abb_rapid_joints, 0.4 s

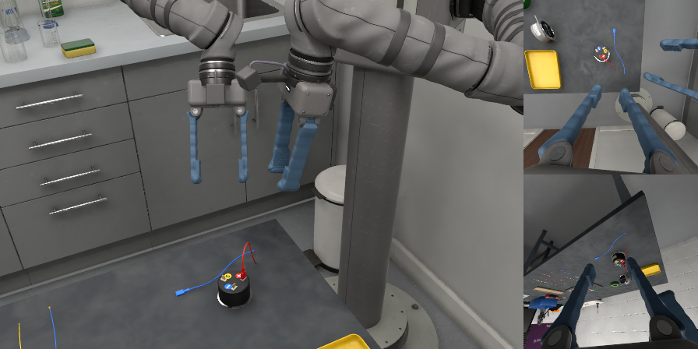R joints 93 40 -95 113 -133 74 -154, 580 -78 146, 45 28 -85, -53 85 -1, 64. L joints 83 24 -67 90 -143 121 -22, 590 58 198, 15 -15 -98, -68 -74 0, 36. Camera 1185 401 647, -70 -45 -55, -53 85 -3
T_ROB_R: MoveAbsJ [93.1,40.4,-95.2,113.2,-132.8,74.0,-154.0], vmax, fine, tool0;
T_ROB_R: g_MoveTo 64.1;
T_ROB_L: MoveAbsJ [82.8,23.9,-67.4,90.3,-142.9,121.4,-21.5], vmax, fine, tool0;
T_ROB_L: g_MoveTo 35.7;

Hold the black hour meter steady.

T_ROB_R: MoveAbsJ [85.2,41.5,-93.6,107.7,-133.7,58.2,-159.5], vmax, fine, tool0;
T_ROB_L: MoveAbsJ [84.7,18.5,-75.5,83.8,-145.3,112.7,13.0], vmax, fine, tool0;
